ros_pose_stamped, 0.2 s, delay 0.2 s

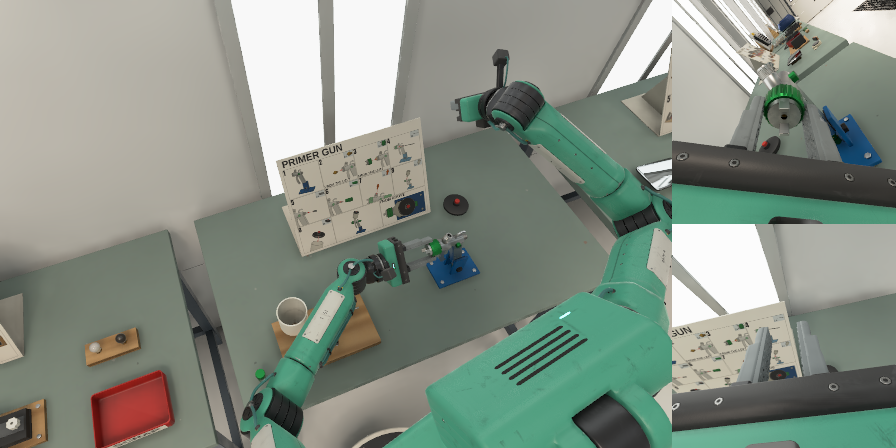R 635 -485 447, 75 -20 -63, -26 -97 0, 26. L 478 -313 174, -20 -98 0, -64 13 -76, 39. Base. Camera 114 189 1180, 46 -29 -84, -55 -84 -1
right_pose: {position: {x: 0.6353, y: -0.4846, z: 0.4470}, orientation: {x: 0.895, y: -0.118, z: 0.426, w: 0.054}}
right_gripper: {position: 0.0262}
left_pose: {position: {x: 0.4785, y: -0.3128, z: 0.1744}, orientation: {x: 0.177, y: -0.685, z: 0.634, w: 0.312}}
left_gripper: {position: 0.0386}
base: {forward: 0.0000, left: 0.0000, turn_left: 0.000}

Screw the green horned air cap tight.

right_pose: {position: {x: 0.6354, y: -0.4846, z: 0.4469}, orientation: {x: 0.895, y: -0.118, z: 0.426, w: 0.054}}
left_pose: {position: {x: 0.4786, y: -0.3129, z: 0.1742}, orientation: {x: 0.177, y: -0.686, z: 0.634, w: 0.311}}
left_gripper: {position: 0.0536}
base: {forward: 0.0000, left: 0.0001, turn_left: 0.000}
